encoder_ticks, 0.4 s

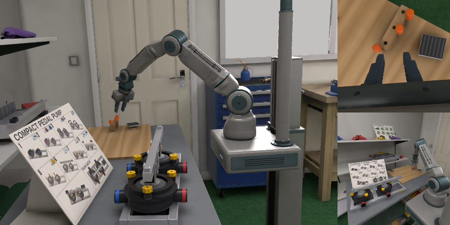R joints 16 43 -25 84 14 29 14, 617 -400 1000, 29 -38 -88, -82 -57 -2, 31. Torso joints 545. Base. Camera 465 1494 1399, -6 -97 -22, -100 7 -4
2233,2532,1759,3005,2203,2383,2208,31,545,0,0,2048

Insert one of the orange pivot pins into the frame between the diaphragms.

2291,2583,1783,2925,2205,2388,2166,31,545,0,0,2048
